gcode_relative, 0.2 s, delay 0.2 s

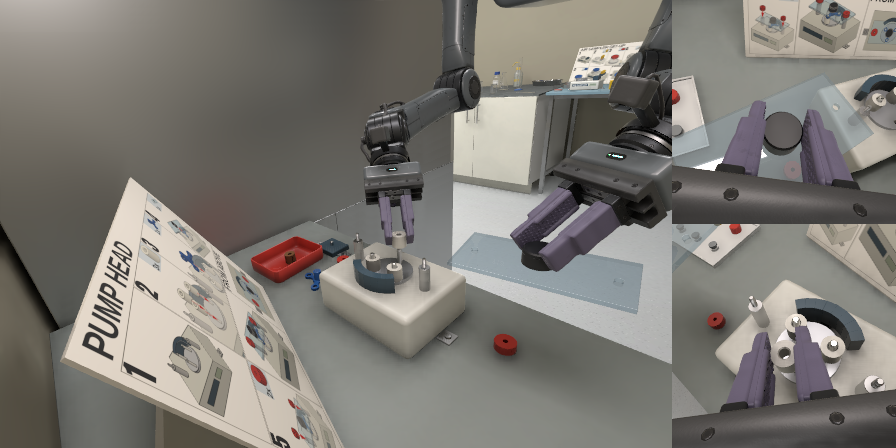R 590 5 949, 56 58 -59, 72 -69 0, 21. L 606 213 1003, 73 -38 -57, -47 -88 0, 33. Base. Camera 963 338 1199, -55 -73 -41, -76 64 -12

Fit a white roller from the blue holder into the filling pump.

T1 G91 G1 X-0.3 Y0.1 Z-4.5 A0.0 B0.0 C0.0 S13.5
T2 G91 G1 X0.0 Y0.0 Z0.0 A0.0 B0.0 C0.0 S24.2
